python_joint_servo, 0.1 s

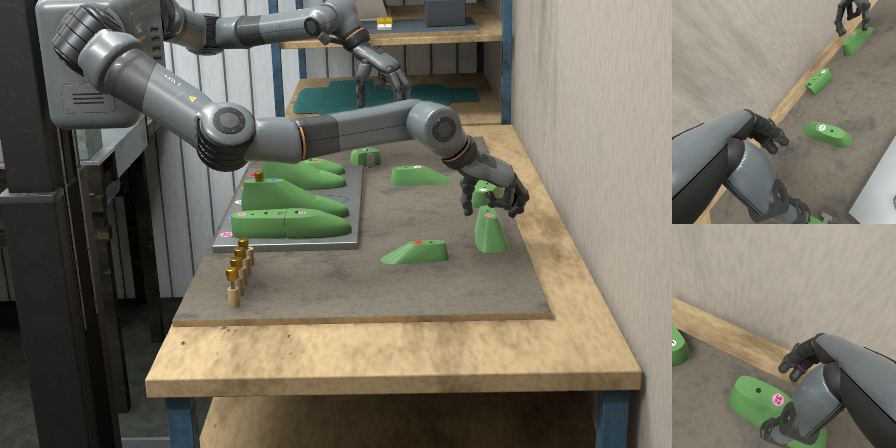R joints 49 27 -35 60 48 -51 30, 766 -146 69, -1 33 -94, 100 4 1, 62, tips 17 7 124, 27 86 125, 6 86 124, -13 40 67. L joints 13 72 -13 118 65 -62 16, 561 320 170, 0 0 -100, -94 35 0, 74, tips 17 -1 123, 28 -92 125, 6 -92 125, -13 -40 66. Torso joints 715. Base. Camera 610 -1866 634, -7 94 -32, 100 6 -4
right.servo_j([0.860, 0.478, -0.615, 1.052, 0.844, -0.882, 0.522])
right.gripper.move(0.062)
right.move_thumb(0.017, 0.007, 0.124)
right.move_index(0.027, 0.086, 0.125)
right.move_middle(0.006, 0.086, 0.124)
right.move_ring(-0.013, 0.040, 0.067)
left.servo_j([0.227, 1.255, -0.225, 2.064, 1.138, -1.089, 0.285])
left.gripper.move(0.074)
left.move_thumb(0.017, -0.001, 0.123)
left.move_index(0.028, -0.092, 0.125)
left.move_middle(0.006, -0.092, 0.125)
left.move_ring(-0.013, -0.040, 0.066)
torso.move(0.715)
base.move(0.000, 0.000, 0.000)

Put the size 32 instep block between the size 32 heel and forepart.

right.servo_j([0.851, 0.459, -0.622, 1.013, 0.843, -0.844, 0.503])
right.gripper.move(0.059)
right.move_thumb(0.017, 0.009, 0.124)
right.move_index(0.027, 0.083, 0.125)
right.move_middle(0.006, 0.083, 0.124)
right.move_ring(-0.013, 0.041, 0.066)
left.gripper.move(0.075)
left.move_thumb(0.016, -0.001, 0.123)
left.move_index(0.027, -0.092, 0.125)
left.move_middle(0.006, -0.093, 0.125)
left.move_ring(-0.013, -0.040, 0.067)
